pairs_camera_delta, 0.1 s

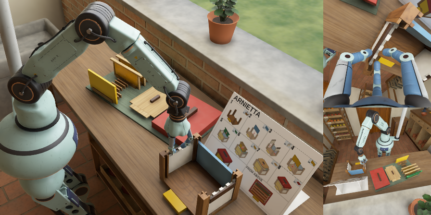R 56 145 1304, 0 75 67, 58 54 -61, 30, tips 0 -22 146, 20 12 147, -21 12 146. Base. Camera 1131, 0 -75 -66

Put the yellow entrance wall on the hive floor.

position x=-15 y=-37 z=-6 rotation rx=+0.0 ry=-0.4 rz=-0.3 grip=-1 thumb thumb_x=+0 thumb_y=-1 thumb_z=+0 index index_x=+0 index_y=+0 index_z=+0 middle middle_x=+1 middle_y=+0 middle_z=+0 | base forward=+0 left=+0 turn_left=+0.0
